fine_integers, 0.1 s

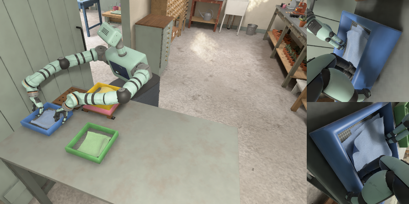R 756 -154 28, 51 -15 -85, -19 94 -28, 19, tips 12 24 104, 17 54 105, 3 55 106. L 690 34 29, 43 16 -89, -34 94 0, 16, tips 13 -25 104, 17 -54 105, 4 -54 105. Base. Camera 960 953 858, -62 -47 -63, -63 78 4
75577,-15450,2776,-3501,25875,-3017,1853,1242,2376,10408,1668,5440,10516,331,5537,10558,69035,3384,2908,-4590,26359,1164,1609,1338,-2513,10399,1729,-5364,10499,367,-5399,10483,0,0,0

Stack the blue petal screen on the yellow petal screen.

75590,-15482,2692,-3512,25875,-3024,1911,1172,2344,10410,1810,5563,10543,335,5520,10551,69039,3354,2908,-4585,26363,1167,1696,1238,-2417,10499,1727,-5448,10544,370,-5383,10527,4,-4,0
